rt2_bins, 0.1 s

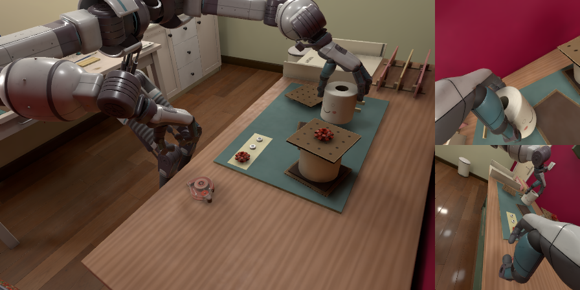R 520 -454 902, 0 0 -100, 57 82 0, 18, tips 24 31 133, 25 85 135, 9 54 93. L 886 -35 927, 9 0 -100, -100 0 -9, 101, tips 21 4 154, 29 -117 155, 6 -118 155. Base. Camera 951 -938 1396, -42 67 -61, 88 47 -9

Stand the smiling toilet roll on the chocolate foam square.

0 128 128 128 128 128 128 217 128 128 128 128 128 128 128 128 128 123 118 128 128 127 103 71 128 128 128 128 128 128 128 128 128 128 128 128
